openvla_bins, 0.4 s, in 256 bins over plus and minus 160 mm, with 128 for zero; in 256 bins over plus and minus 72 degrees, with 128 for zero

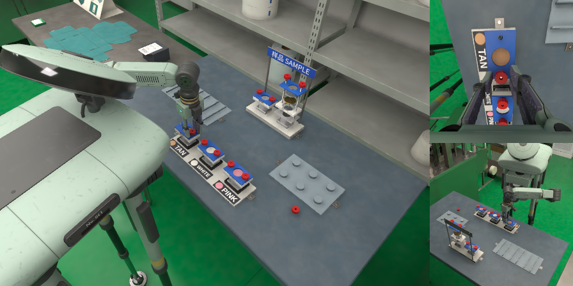R -85 -48 1141, 0 68 73, 77 -47 43, 34. Base. Camera 899, 0 -68 -73

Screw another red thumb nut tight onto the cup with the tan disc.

128 128 128 128 128 128 33 128 128 128
